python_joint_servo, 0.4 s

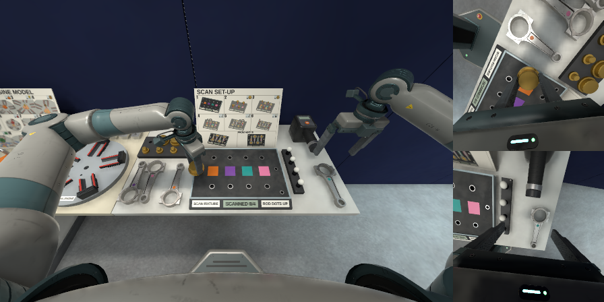R joints 63 67 -52 116 -94 105 -135, 505 -418 154, 0 0 -100, 0 -100 0, 128. L joints 76 35 -81 124 80 -97 37, 483 128 87, 0 0 -100, 76 64 0, 54. Torso joints 702. Base. Head 0 50. Camera 132 -1 603, 64 0 -77, 0 -100 0
right.servo_j([1.091, 1.171, -0.910, 2.028, -1.643, 1.840, -2.355])
right.gripper.move(0.128)
left.servo_j([1.327, 0.617, -1.419, 2.160, 1.404, -1.688, 0.647])
left.gripper.move(0.054)
torso.move(0.702)
base.move(0.000, 0.000, 0.000)
head.move(0.001, 0.871)

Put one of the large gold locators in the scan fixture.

right.servo_j([1.091, 1.170, -0.910, 2.029, -1.644, 1.840, -2.353])
left.servo_j([1.270, 0.462, -1.472, 2.218, 1.331, -1.698, 0.854])
left.gripper.move(0.044)
head.move(-0.001, 0.872)
